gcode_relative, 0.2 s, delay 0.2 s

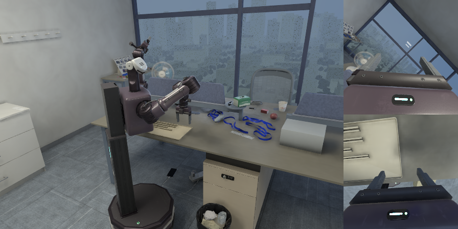R 409 13 437, 0 0 -100, 59 -81 0, 90. L 295 442 998, 56 77 30, 46 -60 65, 110. Base. Camera -306 -1487 1179, 35 86 -38, 92 -40 -5

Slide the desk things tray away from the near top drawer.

M2
